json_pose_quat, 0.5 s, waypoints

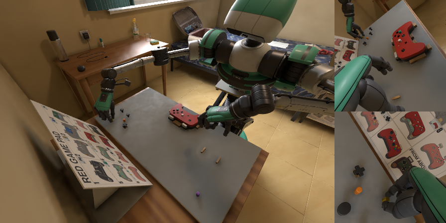R 717 -371 36, 0 0 -100, 88 48 0, 1, tips 15 34 125, 16 57 127, 6 44 74, -10 41 66, -22 39 60. L 503 73 117, 0 0 -100, -16 99 0, 78, tips 15 0 124, 24 -93 125, 6 -94 125, -10 -40 66, -21 -39 60. Base. Camera 913 213 564, -54 -52 -67, -68 73 -2
{"right": {"position": [0.717, -0.371, 0.036], "rotation": [0.001, 0.511, 0.860, 0.001], "gripper": 0.001, "thumb": [0.015, 0.034, 0.125], "index": [0.016, 0.057, 0.127], "middle": [0.006, 0.044, 0.074], "ring": [-0.010, 0.041, 0.066], "little": [-0.022, 0.039, 0.060]}, "left": {"position": [0.503, 0.073, 0.117], "rotation": [0.001, -0.082, 0.997, 0.001], "gripper": 0.078, "thumb": [0.015, 0.000, 0.124], "index": [0.024, -0.093, 0.125], "middle": [0.006, -0.094, 0.125], "ring": [-0.010, -0.040, 0.066], "little": [-0.021, -0.039, 0.060]}, "base": [0.000, 0.000, 0.000]}

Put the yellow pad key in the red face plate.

{"right": {"position": [0.717, -0.371, 0.044], "gripper": 0.000, "thumb": [0.016, 0.047, 0.121], "index": [0.018, 0.044, 0.122], "middle": [0.006, 0.044, 0.069], "ring": [-0.010, 0.040, 0.061], "little": [-0.020, 0.040, 0.054]}, "left": {"middle": [0.006, -0.093, 0.125]}}
